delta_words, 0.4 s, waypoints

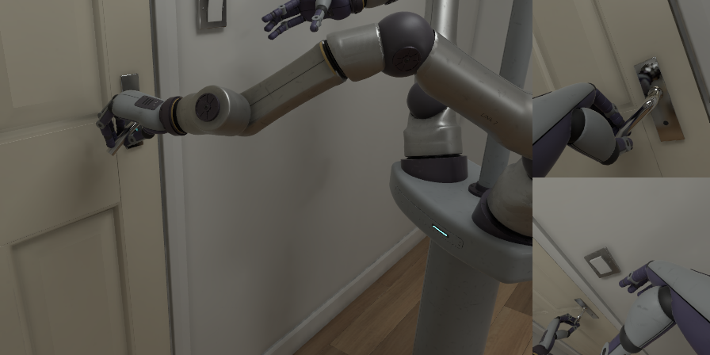R 57 118 1170, -58 44 -69, -76 1 65, 106, tips 16 -12 136, 28 115 137, 5 116 138, -18 116 134. L -264 303 929, -50 75 45, 79 60 -13, 4, tips 17 -40 136, 23 -58 137, 6 -63 138, -12 -57 133. Camera 1282, 1 38 93, 100 -2 0

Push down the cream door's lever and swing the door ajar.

R right 0 L right 82 up 22 near 117 tipnear 14 cw 12 tipleft 13 close 4t504464482i499519491m500512494r500505498
